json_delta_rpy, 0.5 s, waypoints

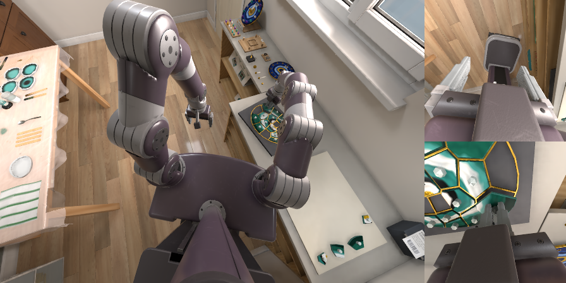R 599 -259 817, -1 0 -100, 75 66 -1, 12. L 326 126 964, 0 0 -100, 0 -100 0, 94. Base. Camera -2 9 1586, 35 6 -93, 17 -99 0

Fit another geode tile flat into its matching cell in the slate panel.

{"right": {"position": {"x": 0.1, "y": 0.1, "z": -1.2}, "rotation": {"roll": 0.0, "pitch": -0.1, "yaw": 0.0}, "grip": 0.00}, "left": {"position": {"x": -0.5, "y": -0.6, "z": 0.2}}}
